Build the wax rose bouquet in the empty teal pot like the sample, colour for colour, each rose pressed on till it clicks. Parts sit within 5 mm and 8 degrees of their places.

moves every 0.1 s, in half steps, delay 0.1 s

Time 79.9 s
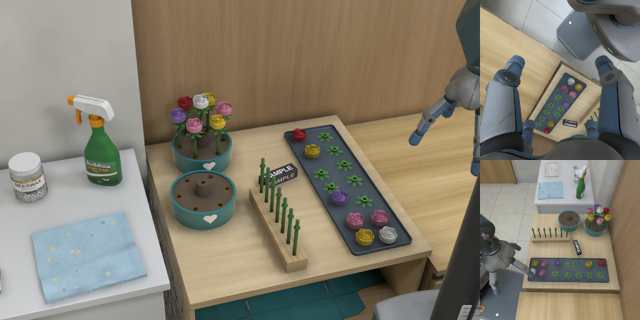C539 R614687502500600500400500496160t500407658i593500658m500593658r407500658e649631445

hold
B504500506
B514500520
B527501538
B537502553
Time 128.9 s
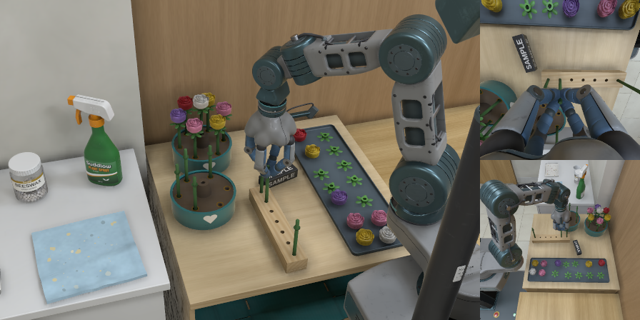C539 R521728527500600500456500410003t500489658i511500657m500511658r489500658e578633493

R467450509
R437452517
R416464523
R408478524
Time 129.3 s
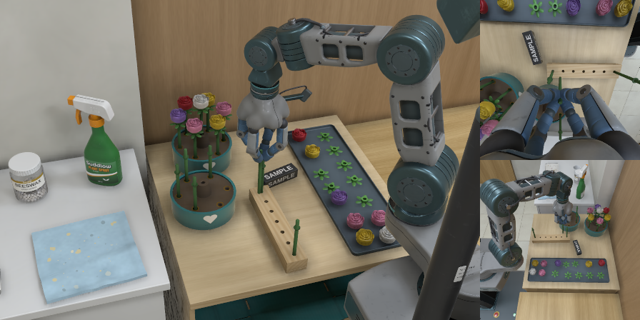C539 R514717528500600500456500410003t500489658i511500657m500511658r489500658e575633494

R425498521
R449512514
R475510507
hold
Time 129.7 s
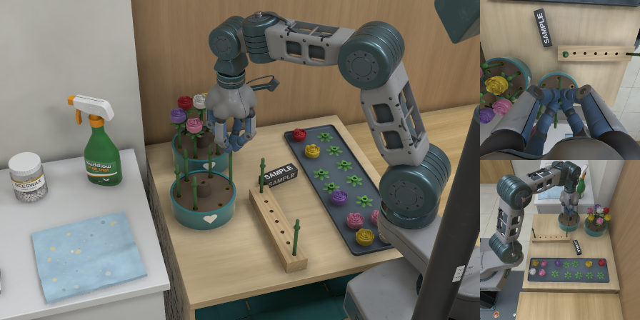C539 R498716532500600500456500410003t500489658i511500657m500511658r489500658e560639497

hold
R502502501
R500502500
R501504498
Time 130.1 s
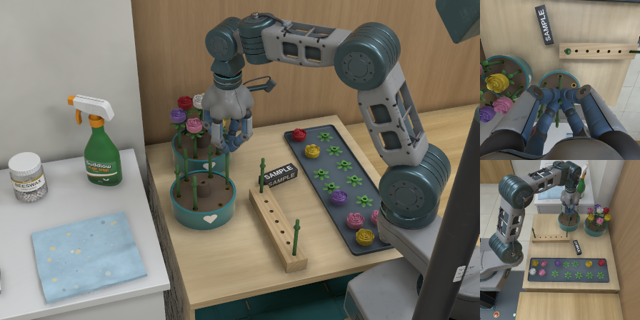C539 R497716533500600500456500410003t500489658i511500657m500511658r489500658e560639498

R499506497
R501508498
R500510500
R500510500
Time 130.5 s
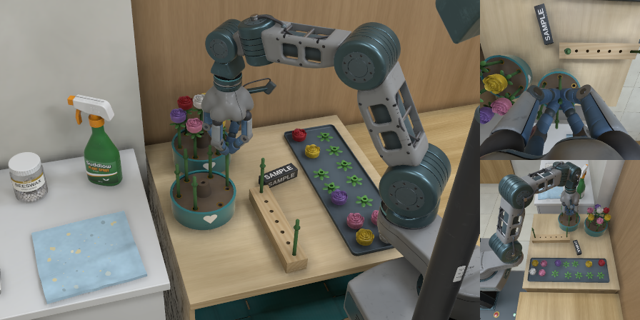C539 R497717533500600500456500410003t500489658i511500657m500511658r489500658e560639498

R500512500
R500512500
R500512500
R500510500
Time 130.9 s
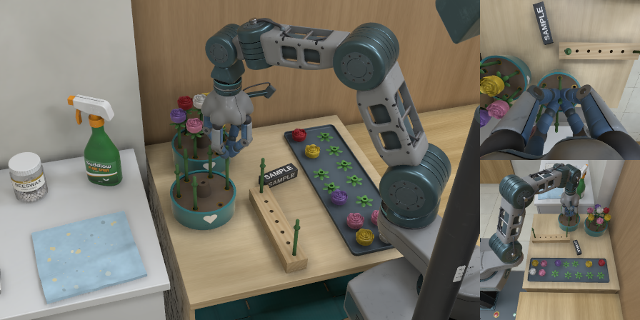C539 R497720533500600500456500410003t500489658i511500657m500511658r489500658e559640498

R500510500
R502510501
R502512501
R500512500
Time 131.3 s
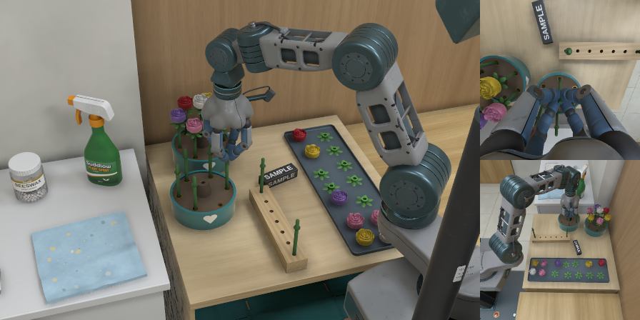C539 R497722533500600500456500410003t500489658i511500657m500511658r489500658e559640498

R500512500
R500510500
R500510500
R500512500
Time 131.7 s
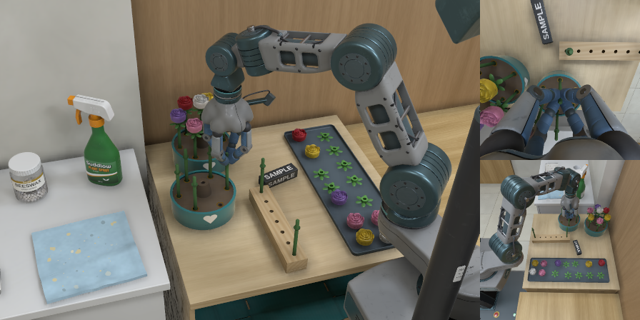C539 R497725533500600500456500410003t500489658i511500657m500511658r489500658e558640499

R500512500
R500510500
R500506500
hold
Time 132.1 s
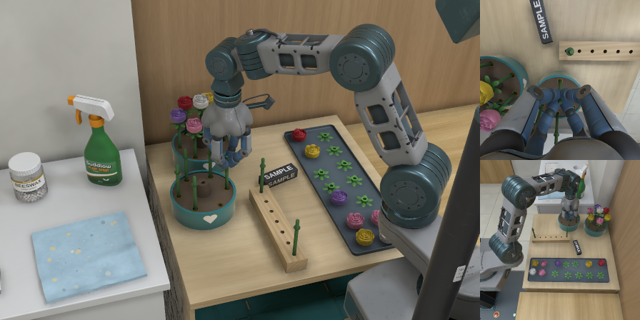C539 R497727533500600500456500410003t500489658i511500657m500511658r489500658e558641499

hold
Rt500505498i494500497m500492496r507500496
Rt500502499i498500499m500497499r502500499
Rt500499500i501500500m500501500r499500500
Rt500497500i503500500m500503500r497500500
Rt500495500i505500500m500505500r495500500
Rt500492499i507500499m500507499r493500499
Rt500495500i505500500m500505500r495500500
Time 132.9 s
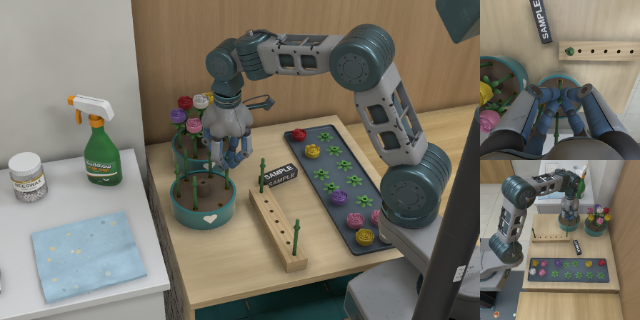C539 R497728533500600500456500410010t500486658i514500658m500515658r486500658e558641499

Ri502500500m500502500
hold
hold
R500490500
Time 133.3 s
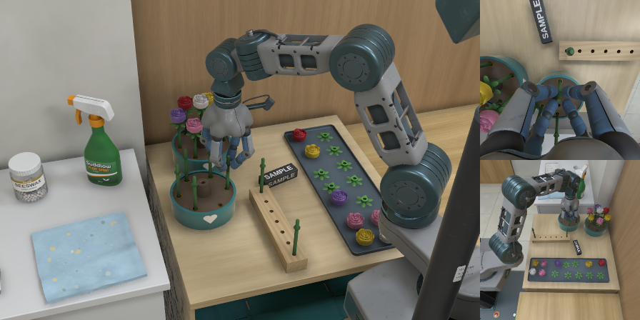C539 R497728533500600500456500410019t500481658i519500657m500519658r481500658e558641499

R500478500
R501468498
R507464500
R531464504
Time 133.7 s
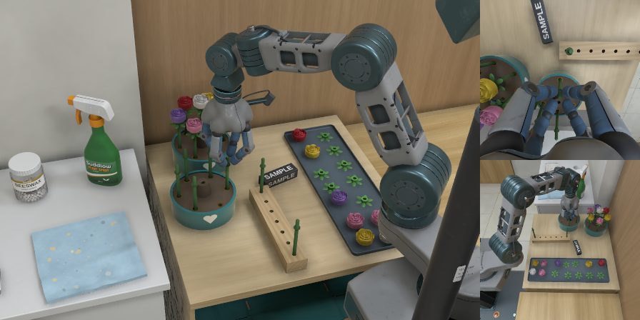C539 R497724533500600500456500410019t500481658i519500657m500519658r481500658e559640498

R558468508
R579484508
R584502509
R564518505
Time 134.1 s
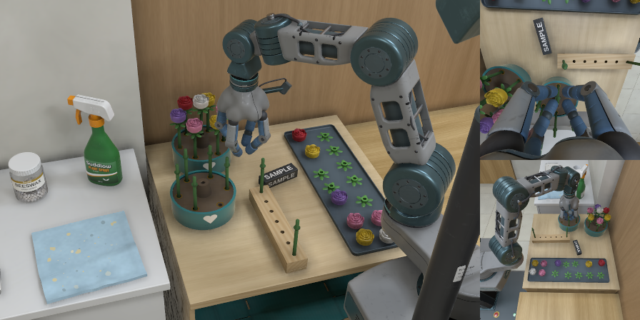C539 R506718534499600501456500410019t500481658i519500657m500519658r481500658e568636497

R539522503
R516514501
hold
hold
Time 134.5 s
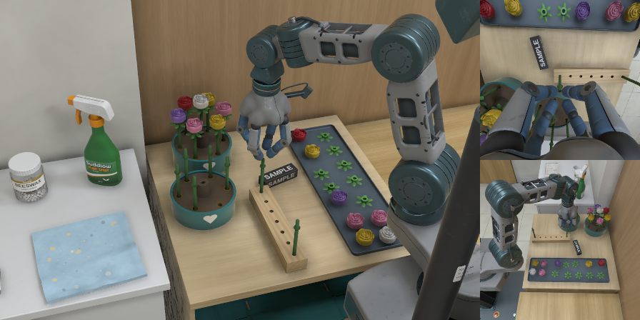C539 R518721535500600500456500410019t500481658i519500657m500519658r481500658e575634497

R500500500
R500504500
R500514500
R500526500
R500534500
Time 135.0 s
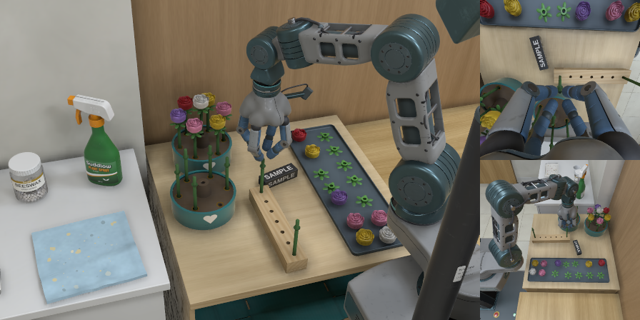C539 R518722535500600500456500410019t500481658i519500657m500519658r481500658e575634497

R500536500
R500528500
R500516500
hold
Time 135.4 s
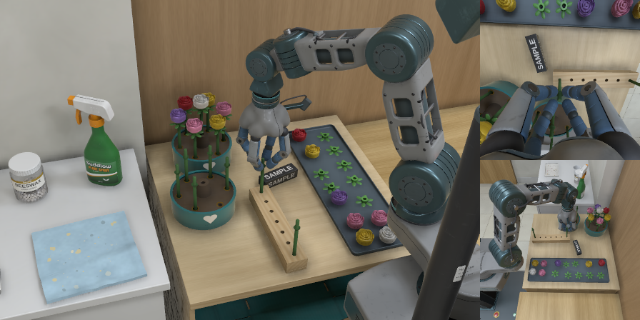C539 R518729535500600500456500410019t500481658i519500657m500519658r481500658e573635498

hold
hold
Rt500506500i495500500m500494500r505500500
hold
Rt500506500i495500500m500494500r506500500
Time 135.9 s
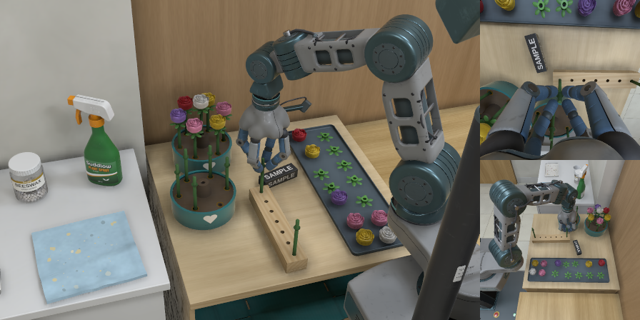C539 R518730535500600500456500410016t500482658i518500658m500518658r482500658e573635498

Rt500506500i495500500m500494500r506500500
Rt500506500i495500500m500494500r506500500
Rt500501499i494500500m500499499r506500500
Rt500504498i497500498m500495497r504500498
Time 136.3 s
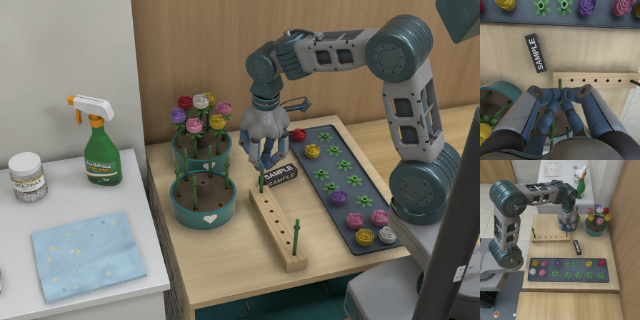C539 R518730535500600500456500410005t500488659i513500658m500512659r488500658e573635498

Rt500507496i492500495m500490494r508500495
Rt500509495i489500493m500487493r510500493
Rm500487494
Rt500508496m500488494
Ri490500495
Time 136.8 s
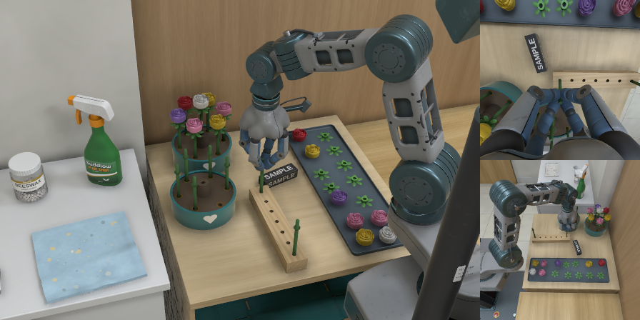C539 R518730535500600500456500410003t500490658i512500658m500512658r489500658e573635498

hold
hold
R500488500
R500474500
R500462500
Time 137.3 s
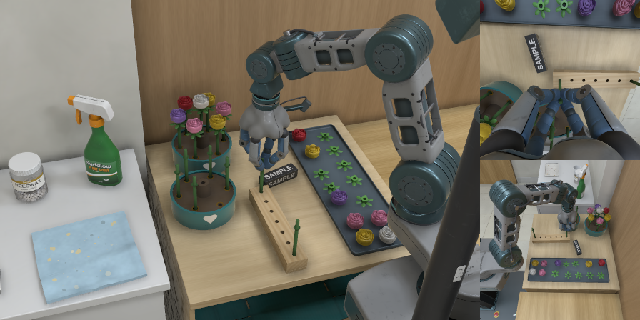C539 R518729535500600500456500410003t500490658i512500658m500512658r489500657e573635498

R497454498
R479454485
R454458471
R436468459
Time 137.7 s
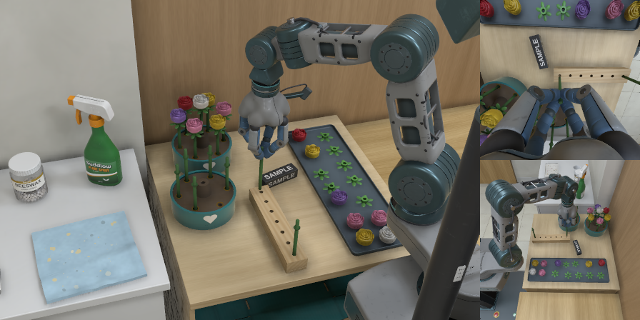C539 R516720534500600500456500410003t500490658i512500658m500512658r489500657e575634496

R428476453
R426486452
R432494454
R449504465
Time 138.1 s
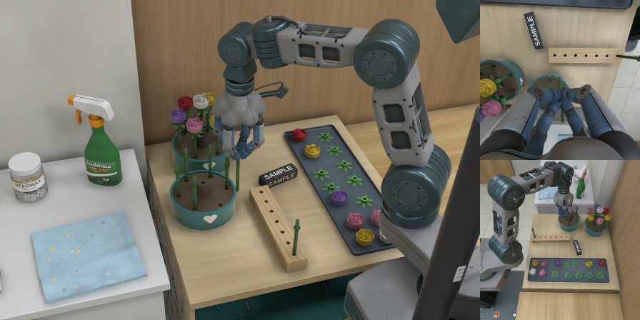C539 R502715524500600500456500410003t500490658i512500658m500512658r489500657e565636493

R466512479
R484510491
hold
hold
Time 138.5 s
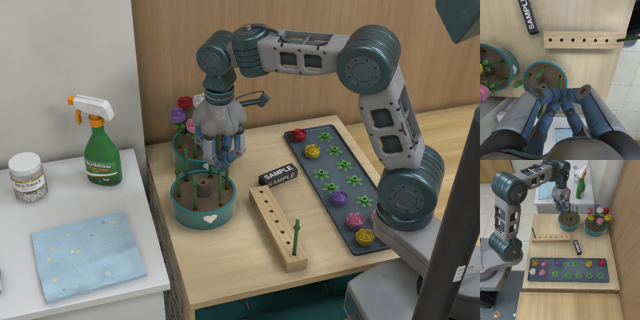C539 R493716519500600500456500410003t500490658i512500658m500512658r489500657e559637491

hold
R501504498
R502508497
R502510497
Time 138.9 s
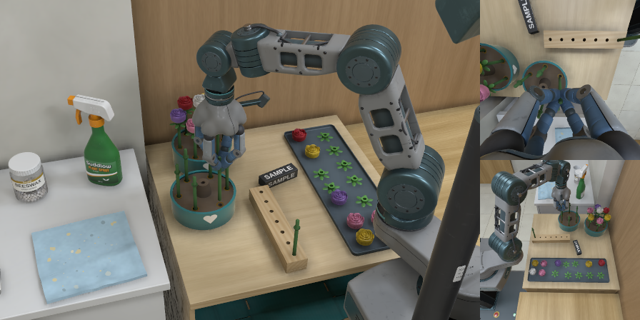C539 R494716519500600500456500410003t500490658i512500658m500512658r489500657e559637491

R501510498
R500510500
R500510500
R500512500
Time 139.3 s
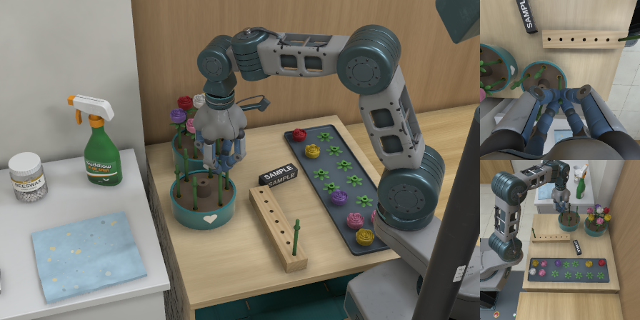C539 R494719518500600500456500410003t500490658i512500658m500512658r489500657e559637491

R500512500
R500512500
R500510500
R500510500
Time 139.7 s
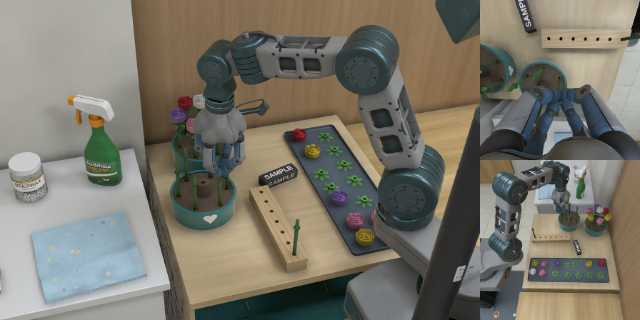C539 R494721518500600500456500410003t500490658i512500658m500512658r489500657e558638492

R501510503
R501512503
R499512502
R500512500
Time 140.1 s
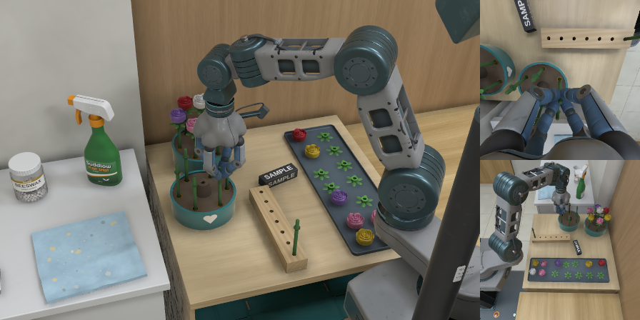C539 R494724519500600500456500410003t500490658i512500658m500512658r489500657e558638492

R500510500t500507497i489501494r509501496
R500510500
R500512500
R500512500
